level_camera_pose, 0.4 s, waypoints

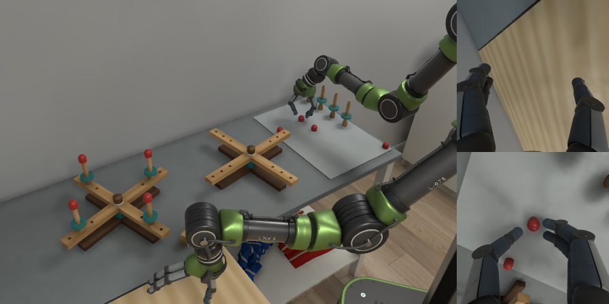R 315 985 1531, 0 100 0, 97 0 -23, 32, tips 0 -25 146, 12 24 147, -12 24 147. L -108 897 602, -53 85 -6, 84 53 9, 126, tips 0 75 145, 12 -74 147, -12 -74 147. Base. Camera 1033, 0 62 79, 100 -1 0
R579746633500600500597500477032t500500500i500500500m500500500 L473724400447585494584553509126t500500500i500500500m500500500 B500500500

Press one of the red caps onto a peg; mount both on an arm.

R579752633500600500597500477033t500499500 L473724401448585495584553509126
